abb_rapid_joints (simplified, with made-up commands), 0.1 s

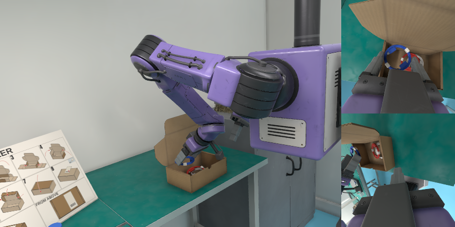R joints 49 80 112 125 -74 -60 54, 423 -213 123, 17 49 -85, 5 -87 -49, 0. L joints 112 10 43 121 19 74 -69, 472 45 110, 68 -3 -73, -4 -100 0, 77. Torso joints 763. Base. Camera -206 752 504, 71 -67 -21, -70 -71 -9
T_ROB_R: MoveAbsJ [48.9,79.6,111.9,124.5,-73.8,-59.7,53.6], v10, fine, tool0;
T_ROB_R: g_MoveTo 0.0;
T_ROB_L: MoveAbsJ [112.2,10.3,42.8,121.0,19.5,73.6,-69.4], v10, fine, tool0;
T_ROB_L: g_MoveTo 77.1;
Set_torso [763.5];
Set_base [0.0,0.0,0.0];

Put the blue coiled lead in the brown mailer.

T_ROB_R: MoveAbsJ [48.9,79.6,111.9,124.7,-73.8,-59.7,53.8], v10, fine, tool0;
T_ROB_L: MoveAbsJ [110.4,5.5,45.5,116.8,22.2,74.7,-70.3], v300, fine, tool0;
T_ROB_L: g_MoveTo 59.7;
Set_base [0.2,0.0,0.0];
